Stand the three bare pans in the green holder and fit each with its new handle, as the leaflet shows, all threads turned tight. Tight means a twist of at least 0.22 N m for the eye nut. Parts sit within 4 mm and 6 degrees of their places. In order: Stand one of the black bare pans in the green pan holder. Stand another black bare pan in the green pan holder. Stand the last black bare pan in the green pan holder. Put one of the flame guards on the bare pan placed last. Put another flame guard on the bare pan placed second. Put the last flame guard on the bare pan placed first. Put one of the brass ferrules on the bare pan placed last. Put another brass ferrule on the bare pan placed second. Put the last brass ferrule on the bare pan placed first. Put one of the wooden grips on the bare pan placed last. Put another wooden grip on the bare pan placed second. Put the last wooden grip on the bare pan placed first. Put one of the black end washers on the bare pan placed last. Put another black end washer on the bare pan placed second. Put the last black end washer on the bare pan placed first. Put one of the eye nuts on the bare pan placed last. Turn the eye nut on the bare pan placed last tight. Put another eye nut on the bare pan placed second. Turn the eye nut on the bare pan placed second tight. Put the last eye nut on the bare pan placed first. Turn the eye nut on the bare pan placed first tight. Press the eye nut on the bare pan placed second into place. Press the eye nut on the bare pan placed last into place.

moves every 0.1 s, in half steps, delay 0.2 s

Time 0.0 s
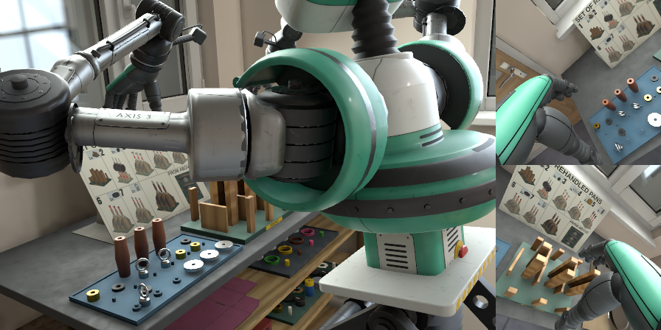C514 R505536547500600500423500564096t515488623i521606624m504606625r487607622l472604602e609483522 L449534466500600500576501435096t515512623i521394624m504394625r487393622l472396602e441516373

hold
R500508500 L500506500e497520509
R498524501e497526507 L498524501e490560521
R497542502499500498500e498548511 L498544504499500498500e485592531
R497552502e499560513 L497554502e485604536
R498552501e500560512 L498552501e487600535
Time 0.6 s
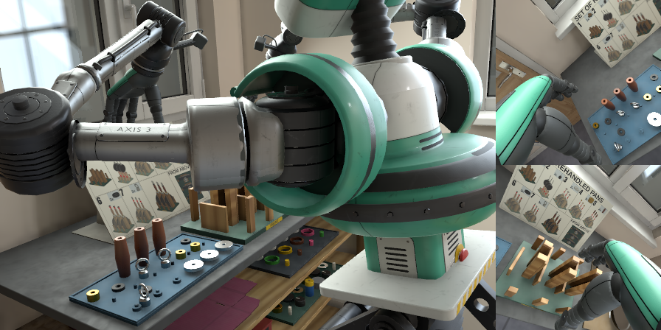C514 R505540547500600500423500564096t515488623i521606624m504606625r487607622l472604602e609485522 L449537465500600501576501435096t515512623i521394624m504394625r487393622l472396602e440521375

R502544499e504556509 L502542499e490590535
R503526498e504552507 L503528498e490578540
R505506497501500502500e504536502 L505510497e493556538
L503498498499500503500e496526524
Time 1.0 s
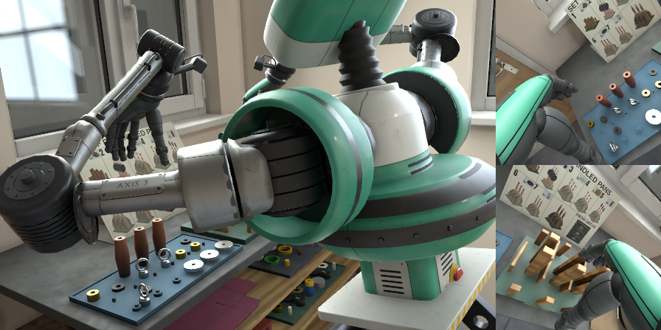C514 R504550547501600500424501564096t515488623i521606624m504606625r487607622l472604602e609498525 L448548466500600500576500435096t515512623i521394624m504394625r487393622l472396602e437542382

hold
hold
hold
hold
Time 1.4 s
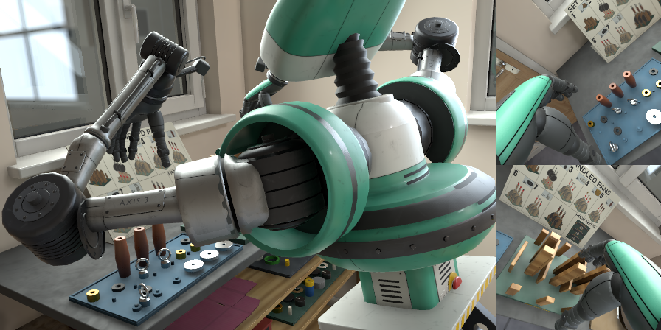C514 R505550547500600500423500564096t515488623i521606624m504606625r487607622l472604602e610503525 L449548465499600501576501435096t515512623i521394624m504394625r487393622l472396602e436549387

B501496501
B503489502
R501500502 B505480503
B508472504
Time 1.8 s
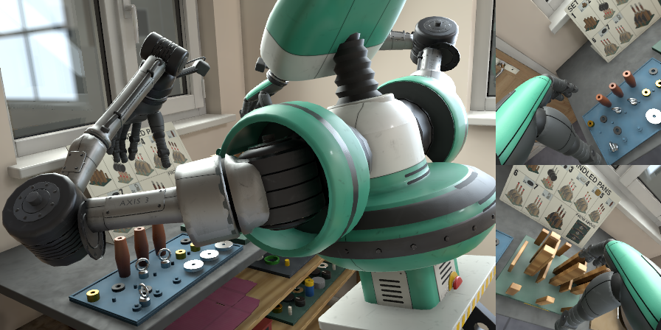C514 R505550547500600500423500564096t515488623i521606624m504606625r487607622l472604602e610503526 L449548466499600501576501435096t515512623i521394624m504394625r487393622l472396602e436549387

B510464505
B512457506
B514450507
B516444508
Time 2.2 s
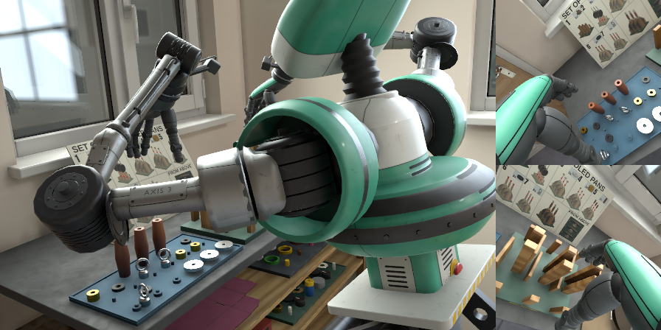C514 R509550559500600500423500563096t515488623i521606624m504606625r487607622l472604602e613502537 L454548477499600500577501436096t515512623i521394624m504394625r487393622l472396602e441549396

B517439509
B518435510
B519432510
B519430510
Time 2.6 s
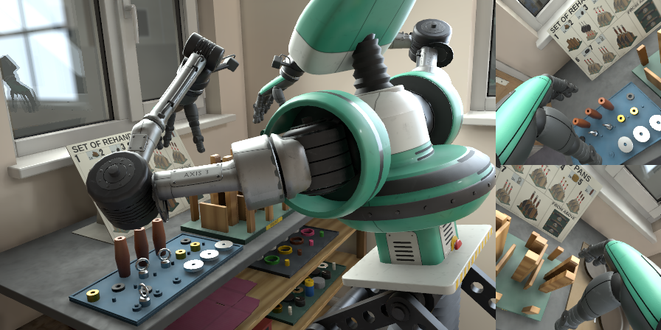C514 R516550580500600500421500561096t515488623i521606624m504606625r487607622l472604602e620502559 L463548497499600500579501438096t515512623i521394624m504394625r487393622l472396602e452549415

B519430510
B519430510
B519432510
B518435510
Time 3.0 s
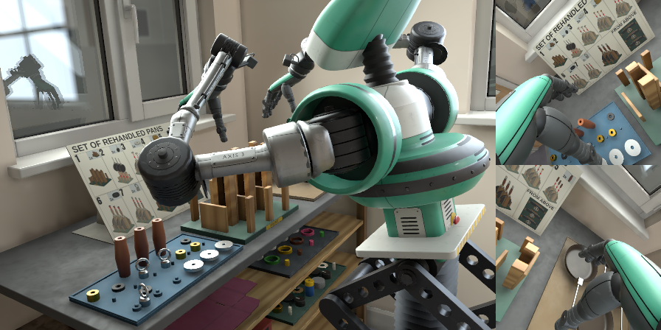C514 R524550607500600500419500559096t515488623i521606624m504606625r487607622l472604602e628502589 L473548522499600500580501441096t515512623i521394624m504394625r487393622l472396602e464549440

B517439509
B516444508
B514449507
B512456506
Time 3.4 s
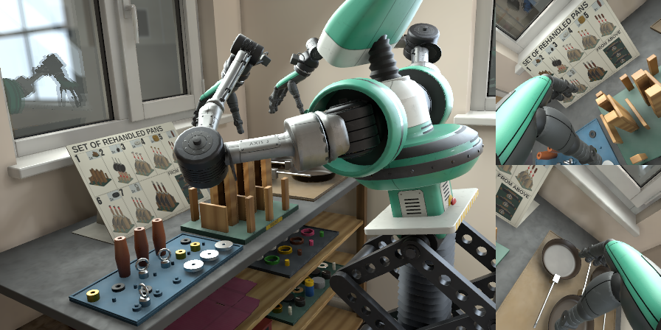C514 R530551632500600500418500557096t515488623i521606624m504606625r487607622l472604602e635502617 L482548545499600500582501443096t515512623i521394624m504394625r487393622l472396602e476549463

B510463506
B508472504
B505480503
B503489502
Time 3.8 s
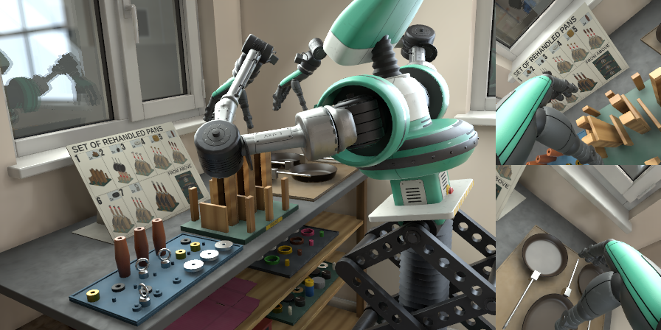C514 R534551648500600500417500555096t515488623i521606624m504606625r487607622l472604602e640502636 L487548561499600500583501444096t515512623i521394624m504394625r487393622l472396602e483549479

hold
R499498496
hold
L500500500
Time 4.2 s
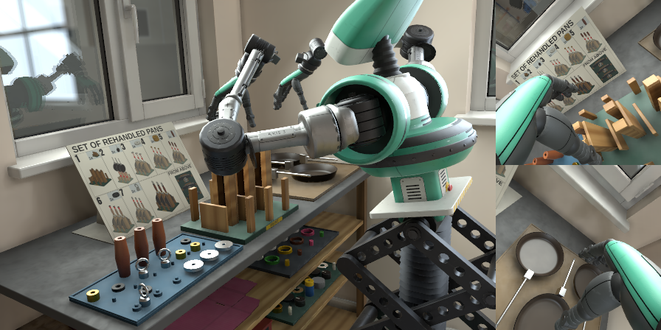C514 R535550651500600500416500555096t515488623i521606624m504606625r487607622l472604602e641502642 L488548564499600500583501445096t515512623i521394624m504394625r487393622l472396602e485549484

hold
hold
hold
hold
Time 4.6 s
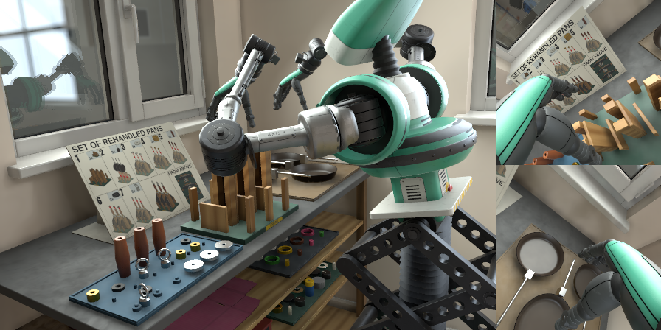C514 R535551651500600500416500555096t515488623i521606624m504606625r487607622l472604602e641502642 L488548564499600500583501445096t515512623i521394624m504394625r487393622l472396602e485549484

Rm500499500
Ri498500500m500488501r500494501l500499500
Ri496500500m500457488r500467498l502482507
Ri495500500m502443464r502439474l505451500
